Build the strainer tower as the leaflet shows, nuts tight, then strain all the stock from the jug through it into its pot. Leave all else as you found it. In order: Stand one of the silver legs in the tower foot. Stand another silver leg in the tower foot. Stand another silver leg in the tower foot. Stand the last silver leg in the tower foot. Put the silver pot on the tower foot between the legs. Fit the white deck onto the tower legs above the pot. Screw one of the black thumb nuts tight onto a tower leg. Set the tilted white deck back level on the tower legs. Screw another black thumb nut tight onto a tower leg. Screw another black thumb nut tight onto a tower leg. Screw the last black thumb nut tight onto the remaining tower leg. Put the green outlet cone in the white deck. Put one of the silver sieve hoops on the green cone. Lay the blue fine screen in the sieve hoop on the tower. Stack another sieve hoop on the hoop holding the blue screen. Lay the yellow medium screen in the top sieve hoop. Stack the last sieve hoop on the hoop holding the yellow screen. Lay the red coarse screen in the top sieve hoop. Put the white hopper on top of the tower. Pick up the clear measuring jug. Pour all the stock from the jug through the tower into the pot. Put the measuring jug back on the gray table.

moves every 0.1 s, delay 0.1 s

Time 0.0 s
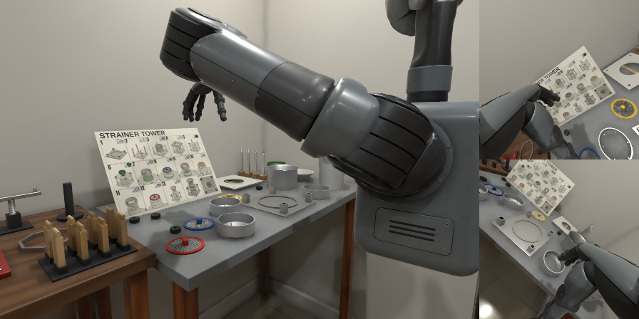C509 R599543494500600500420500560096t517487622i529606624m506607625r482607621e668556444 L476501464500600500580500441096t517513622i529394623m506393625r482393621e482474363

hold
R500499500 L500499500
R500496500e500496500 L500496500e500496500
R500491500e500491499 L500491500e500491500
R500487500e500487499 L500487499e500487500
R500484499e500484499 L500485499e500484500
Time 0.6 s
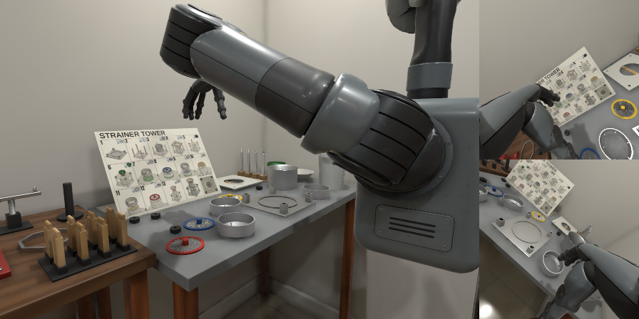C509 R599540494500600500420500560096t517487622i529606624m506607625r482607621e668552444 L476498464500600500581500441096t517513622i529394623m506393625r482393621e482471363

R500481499e500481500 L500481500e500481500
R500477500e500478502 L500477500e501478500
R500474500e500476505 L500474500e501477501
R500475500e500477503 L500475500e501478501
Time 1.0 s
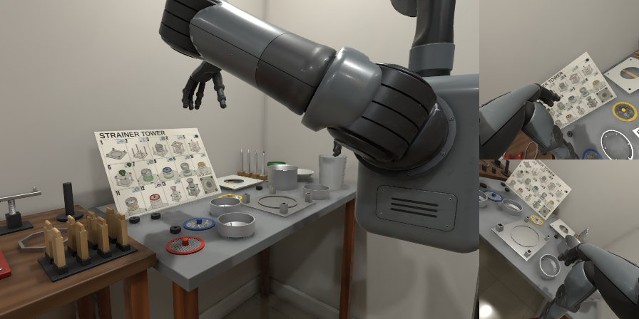C509 R599532494500600500420500560096t517487622i529606624m506607625r482607621e668546444 L476490464500600500580500441096t517513622i529394623m506393625r482393621e482464363

R500478500e500479500 L501478500e500479500
R500479500e500479500 L500479500e500479500
R500479500e500479500 L500478500e500479500
R500479500e500479500 L500478500e500479500
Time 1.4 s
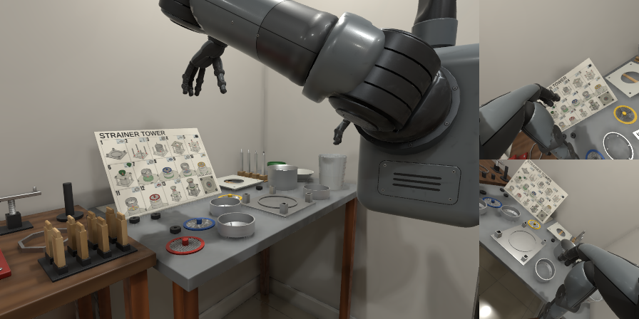C509 R599522494500600500420500560096t517487622i529606624m506607625r482607621e668536445 L476480464500600500581500441096t517513622i529394623m506393625r482393621e482454363

R500480500e500480499 L500480500e500479499
R500479500e500480500 L500480500e500479499
R500480499e500480499 L500480499e500480499
R500480500e500480499 L500480499e499480500
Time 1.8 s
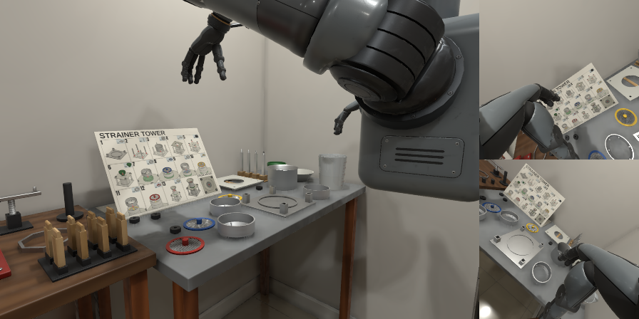C509 R599513494500600500420500560096t517487622i529606624m506607625r482607621e668527445 L476471464500600500580500441096t517513622i529394623m506393625r482393621e483445363

R500480500e500480499 L500480500e500480500
R500478500e500478501 L500478500e501479500
R500479500e500479500 L500479500e500479500
R500479500e500479500 L500479500e500479500
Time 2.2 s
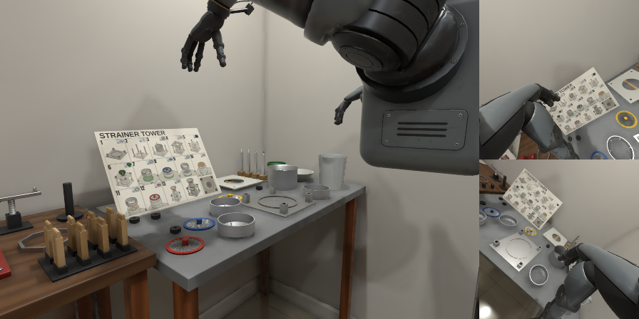C509 R599503494500600500420500560096t517487622i529606624m506607625r482607621e668518445 L476462464500600500580500441096t517513622i529394623m506393625r482393621e483436363

R500479499e500480499 L500480500e500479500
R500479499e500479500 L500479500e500479500
R500480500e500480499 L500480499e500480500
R500480500e500480499 L500480499e500480500
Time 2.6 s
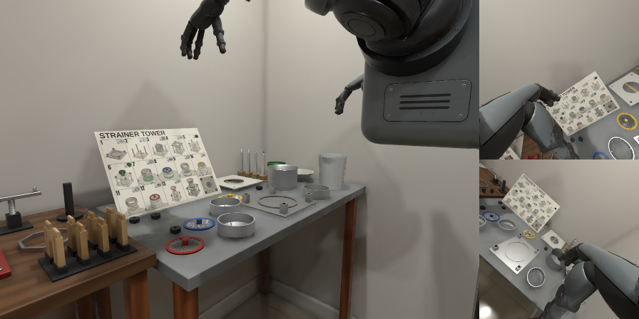C509 R599494494500600500420500560096t517487622i529606624m506607625r482607621e668508445 L476452464500600500581500441096t517513622i529394623m506393625r482393621e483427363

R500480500e500480499 L500480500e500480500
R500479500e500479500 L500478500e500479500
R500478500e500479501 L500478500e500479500
R500479500e500479500 L500479500e500479500
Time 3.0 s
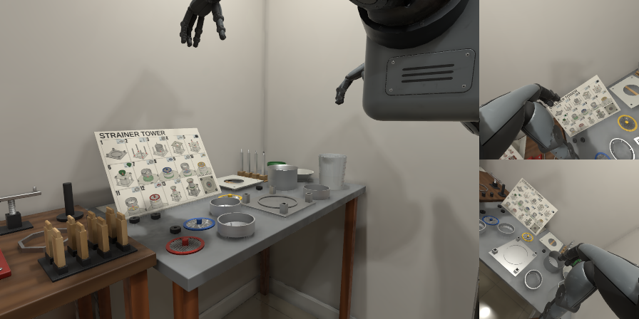C509 R599485494500600500420500560096t517487622i529606624m506607625r482607621e668499445 L476443464500600500581500441096t517513622i529394623m506393625r482393621e482418363

R500479500e500479500 L500479500e500479500
R500480500e500480499 L500480500e500479500
R500479500e500479500 L500479500e500479500
R500481499e500480499 L500481499e500480500
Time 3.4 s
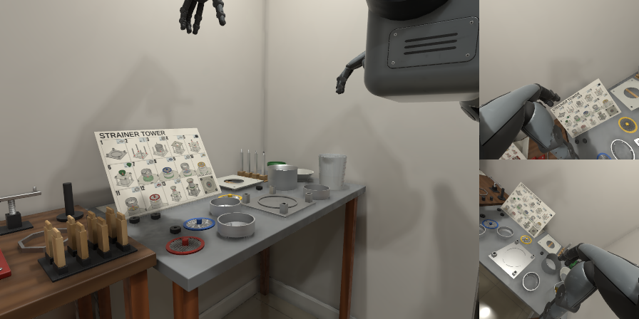C509 R599476494500600500420500560096t517487622i529606624m506607625r482607621e668490445 L476434464500600500581500441096t517513622i529394623m506393625r482393621e482408363

R500483499e500482497 L500484499e499481499
R500487500e500485495 L500487500e498484499
R500492500e500490496 L500492500e499490500
R500496500 L500496500
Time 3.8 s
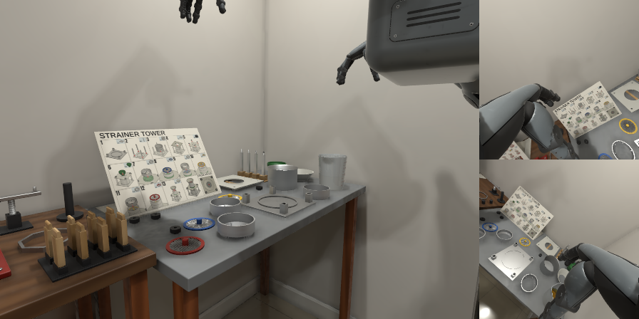C509 R599469494500600500420500560096t517487622i529606624m506607625r482607621e668482444 L476427464500600500580500441096t517513622i529394623m506393625r482393621e482400363

hold
hold
hold
hold
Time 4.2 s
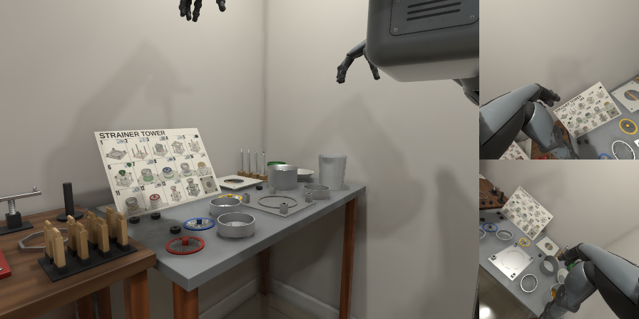C509 R599468494500600500420500560096t517487622i529606624m506607625r482607621e668481444 L476426464500600500581500441096t517513622i529394623m506393625r482393621e482399363

R501501497498497499500t500503501i500497501m500496500r500496500e506491498 L497502496501498496500
R502503494495494498500t500509502i499491501m500491500r501491500e512482497 L494505492501496492500
R503505492492491497500t500511501i499489501m500488500r501488500e515478498 L491508488502494489500
R504506490491488496500t500511501i499488500m500488500r501489500e513478500 L490509485503493486500
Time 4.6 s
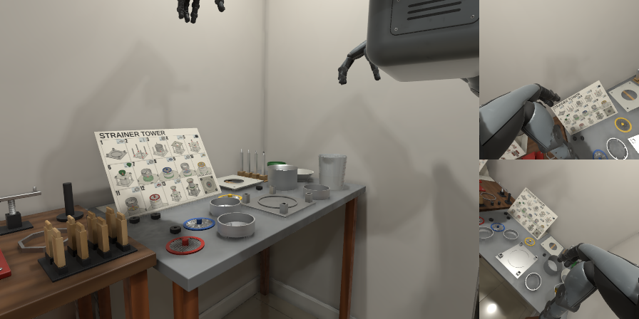C509 R600469492502600494416505554091t517493624i528599625m506601625r483600621e671477443 L475427462508600501583494444096t517513622i529394623m506393625r482393621e481401361

R504505489490486496500t500511500i499489500m500488500r501488500e511479502 L489510483503492484500
R505504489490485496500t500511500i499488500m500488500r501488500e510476503 L489509483503492484500
R506504490490485497500t500511500i499488500m500488500r501488500e507481504 L490508484503492484500
R506503491490485498500t500511500i499489500m500488500r501488500 L491508484503492483500
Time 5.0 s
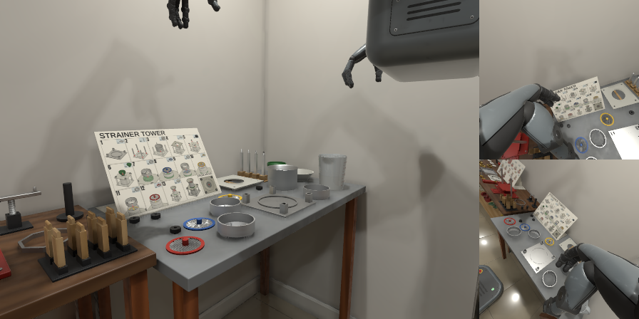C509 R603471487511598481407517534062t517507624i527585625m506586625r484585621e676468443 L471431455530595508585477453096t517513622i529394623m506393625r482393621e476406354

R506502492490484499500t500510500i499488500m500488500r501488500e501490508 L491507484503491483500
R505501493490484500500t500510500i500495500m500490500r501493500e504483506 L491506485503491484500
R504501494491485501500t500509500i499494500m500495500r500495500e503483507 L492506485504491484500
R502500495492486503500t500502499r500497500e499494508 L492504485504491484500
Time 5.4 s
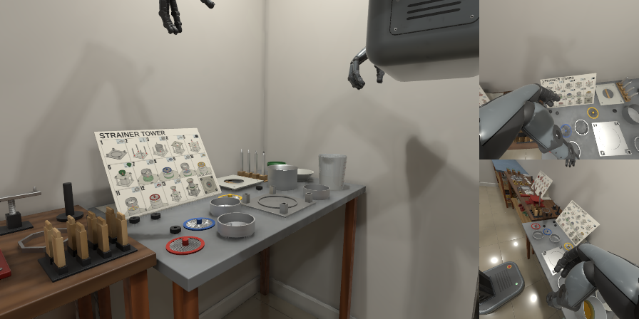C509 R605472483517594470402521508037t517519624i526573625m506572625r485573621e678462446 L468434449551584518583458463096t517513622i529394623m506393625r482393621e472412347

R500500497492486505500t501514497i499487498m500494499 L492503486504491484500
R497500500491486506500t500502500i500499500m500498500 L493502487505491485500
R496500501491486507500t500511498i500494498m500496499e498490512 L493502488505490485500
R496500500492486508500t499496501i500505500m500502500e500487509 L492501488505490485500
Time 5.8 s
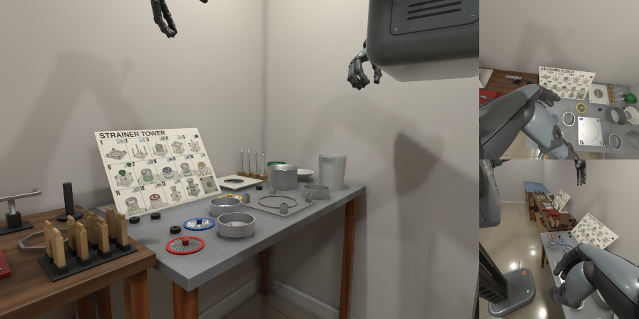C509 R605472482517590461402510481023t517527623i525566624m506568624r485570621e676458452 L465435443567566534574439472096t517513622i529394623m506393625r482393621e470419336

R497501500492487509500i500503501 L493500488505491485500
R497501500491488510500 L493498489505491485500
R496502500491488510500e494502510 L493497491505490485500
R496503501491488511500e496493510 L493497492505490485500
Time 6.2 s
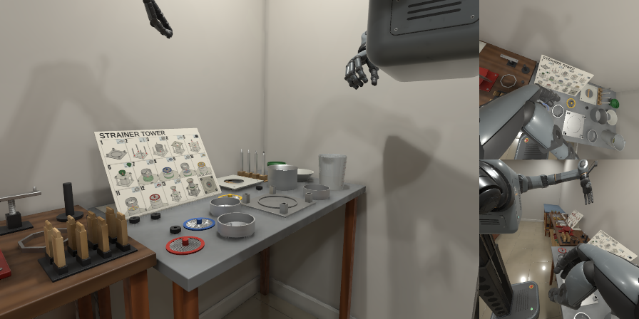C509 R603472482513587453407495465029t517524623i526569625m506570624r485570621e675458455 L462434439573549547564427476096t517513622i529394623m506393625r482393621e470423331

R495504501491489511500e496495509 L493496492506490486500
R495504500491490511500e494502509 L493495492506490486500
R494505498491490512500e495498509 L492494493506489486500
R494506498491491513500e496496508 L492494495506489486500
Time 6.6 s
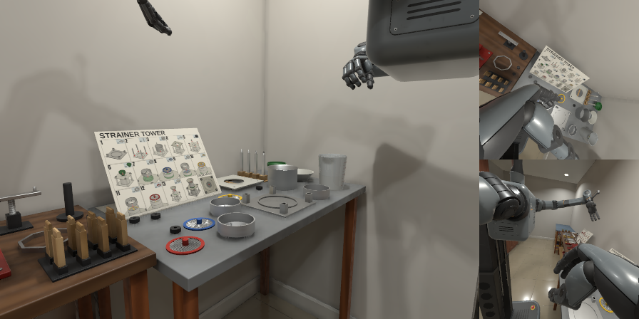C509 R601473482507582443417473452029t517524623i526569625m506570624r485570621e672457460 L459432436573528562550416479096t517513622i529394623m506393625r482393621e470427324

R495506499491493511500e495501507 L492493496506490486500
R494506499492495510500 L493493497507490485500
R489507500494498510500 L492492497507490486500
R483508501495501511500 L492492498506490486500
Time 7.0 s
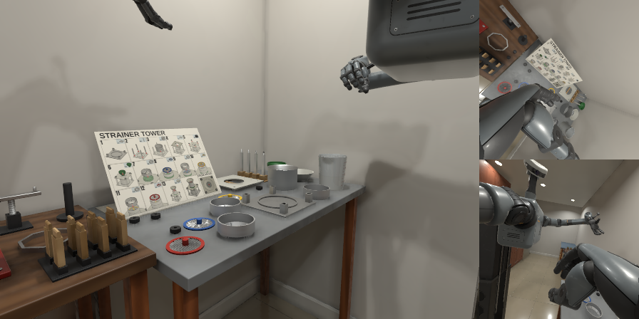C509 R598476481499574433428453449029t517524623i526569625m506570624r485570621e670457463 L456428435566506575535409477096t517513622i529394623m506393625r482393621e471431318

R475511502494504512500 L492491499507490486500
R468514503493507514500 L491491499507489486500
R463516503494510514500 L490491500507489486500
R460517503495512513500 L491491501507490486500
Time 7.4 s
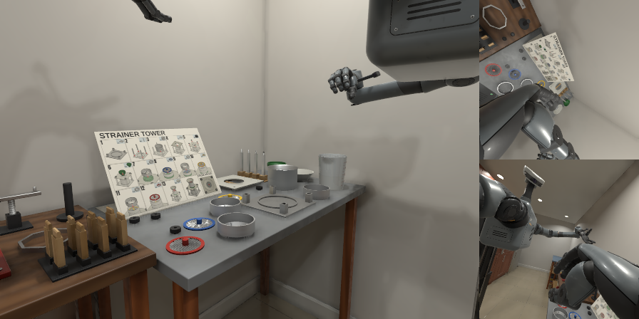C509 R585480481481566427436435459029t517524623i526569625m506570624r485570621e666465465 L451423435552486584519406472096t517513622i529394623m506393625r482393621e472434313

R457518502495514511500 L491491501507490486500
R457518502496515509500 L492491501507491487500
R473511501498510506500 L495494500504494492500
hold
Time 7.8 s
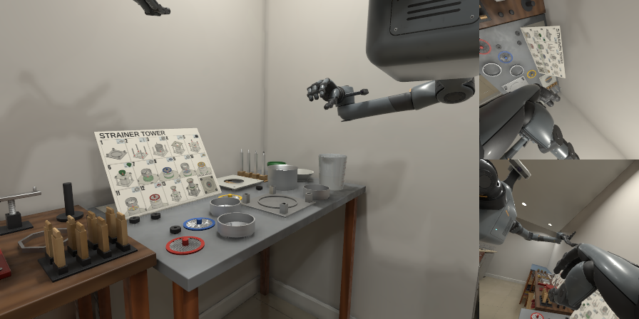C509 R566487482458555428440423476029t517524623i526569625m506570624r485570621e659477463 L447419436536468588505407464096t517513622i529394623m506393625r482393621e474436310

R500500500500501500500 L500500500
R501500500
R497502500500501500500 L500499500501500499500
R480509501499507502500 L496496501503496494500
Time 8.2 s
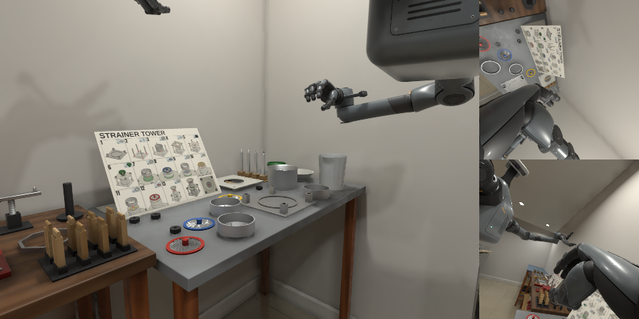C509 R565488483456555429440423477029t517524623i526569625m506570624r485570621e658479463 L447418436535468588504407464096t517513622i529394623m506393625r482393621e474436310

R462516501497513504500e486524491 L491493501506492489500
R454519500496516504500e482528488 L489492501507491486500
R452520499497517502500e482526487 L490492502507490486500
R452521497498517500500 L490492502508490486500
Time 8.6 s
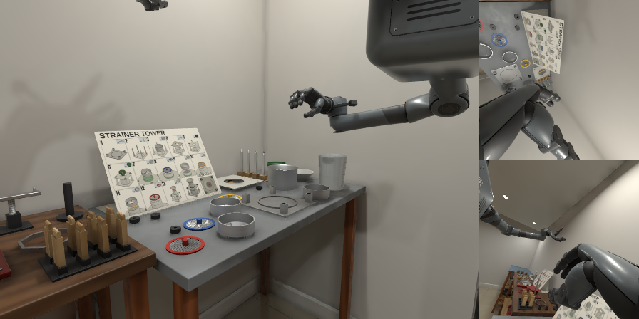C509 R549494483441549436441420492029t517524623i526569625m506570624r485570621e653487460 L443415436518456588493410456096t517513622i529394623m506393625r482393621e474438309

R453521496498517499500 L491492501508491486500
R452521494497517498500 L491492501508491485500
R453521492498517497500 L490494501507491486500
R453521489498518495500 L490495500507491486500
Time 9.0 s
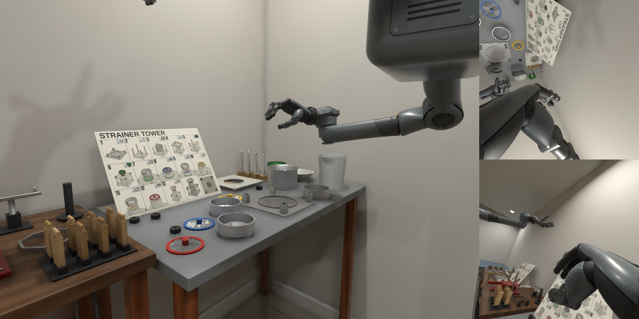C509 R527503481428548450440421510029t517524623i526569625m506570624r485570621e645496454 L438411437495444583481419444096t517513622i529394623m506393625r482393621e475441308

R454519486498517493500 L491496500508491486500
R455517482498517492500 L491496499508491485500
R457516479498517491500 L491496499508491485500
R460513475498516490500 L492497499508491486500
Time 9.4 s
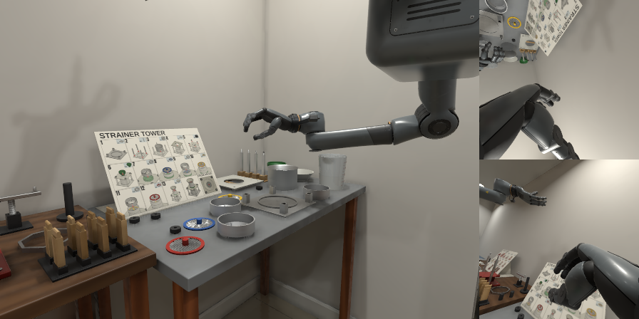C509 R507511475423555467436428529029t517524623i526569625m506570624r485570621e638502450 L432408436471439574473431433096t517513622i529394623m506393625r482393621e475444307

R463508472499515489500 L493498498508491486500
R468502470499514490500 L494499498507492486500
R476499471499514490500e475463565 L494500499507492487500
R483498470499514488500e467469550 L494501498507492486500
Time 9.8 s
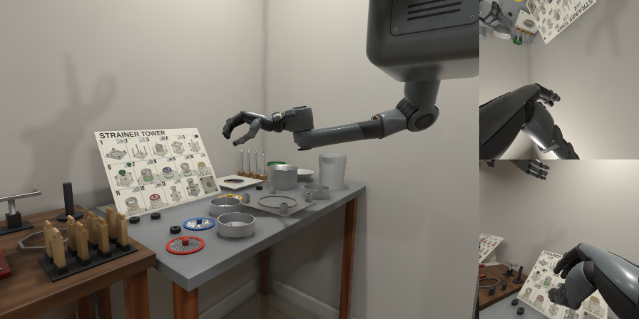C509 R491514463427566481434440545029t517524623i526569625m506570624r485570621e632498463 L428407435449440562469446422096t517513622i529394623m506393625r482393621e475447308

R488497467499513486500e462486526 L494502496508492486500
R494492463499512486500e464500508 L495502494508492486500
R500488462499511486500e465508497 L496502494508492486500
R504487469499509488500e471510492 L497503494508491485500
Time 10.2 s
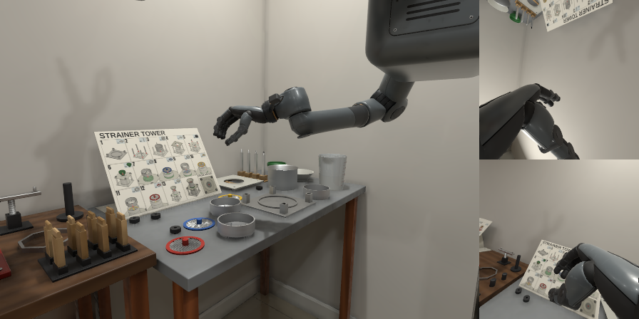C509 R487513448439579492433454559029t517524623i526569625m506570624r485570621e617491476 L425408433430447548469462413096t517513622i529394623m506393625r482393621e475451309

R506489478499507491500e478508492 L499505495508491485500e500513506
R504493488500504495500 L500505494508492486500e501515506
R502497496 L500506494508491486500e500512508
L501507493508491486500
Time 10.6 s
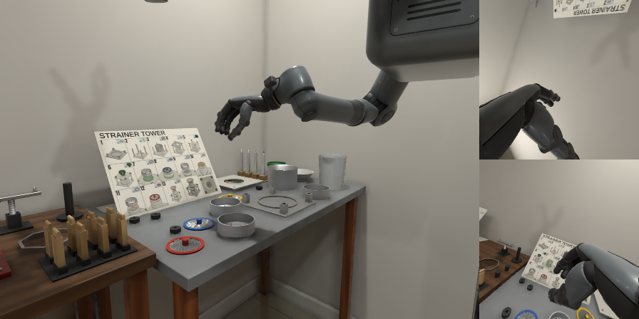C509 R490509440448585496434462565029t517524623i526569625m506570624r485570621e608494473 L423411430414459532474480405096t517513622i529394623m506393625r482393621e475455311

L502506492508491486500
L503508490508491486500
L505508490508491486500
L506509490508492486500
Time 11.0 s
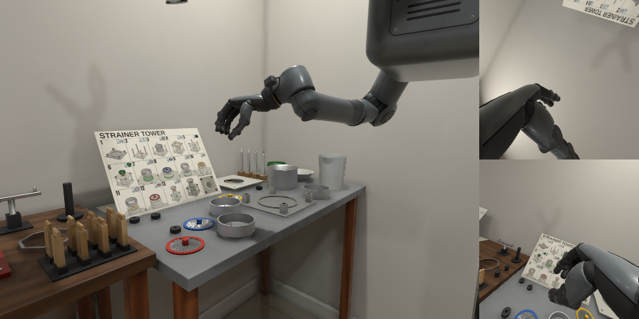C509 R490509440448585496434462565029t517524623i526569625m506570624r485570621e607494473 L424415425404476516485497401096t517513622i529394623m506393625r482393621e475460314

L506509491507492487500
L506508492506493490500
L505505494505495492500
L503503496502497495500
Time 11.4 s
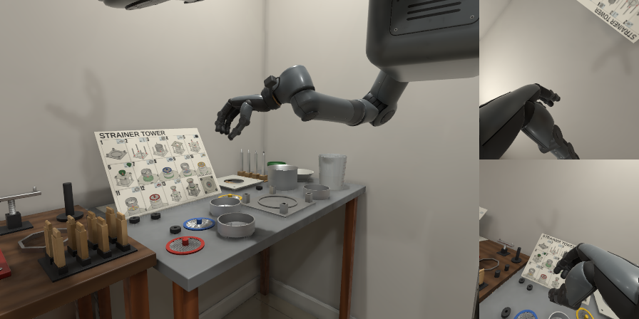C509 R490509440448585496434462565029t517524623i526569625m506570624r485570621e607494473 L426419421400493504496509400096t517513622i529394623m506393625r482393621e476464317

hold
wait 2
B500500499
B500500493
B500500483
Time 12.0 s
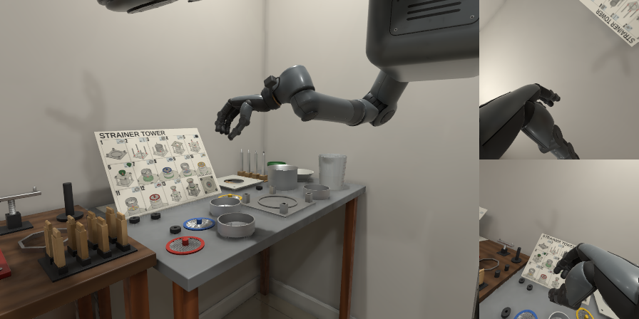C509 R490509440448585496434462565029t517524623i526569625m506570624r485570621e607494473 L426420420400496502498510401096t517513622i529394623m506393625r482393621e476464318

B500500471
R501500502 L502500502 B500500461
L502500503 B500500453
B500500446
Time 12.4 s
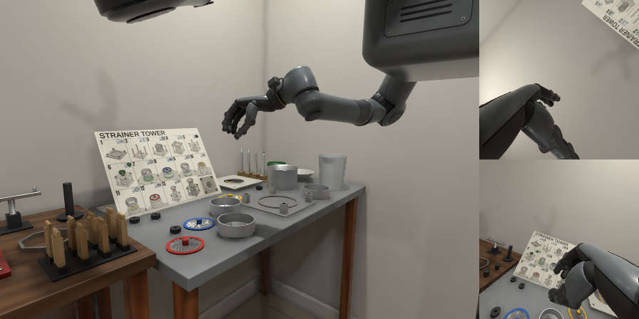C509 R495509447448585500439462569029t517524623i526569625m506570624r485570621e615494472 L431420432401496509490510401096t517513622i529394623m506393625r482393621e472464327

B500500439
R501500500500501500500 B500500433
L501499500 B500500428
B500500424
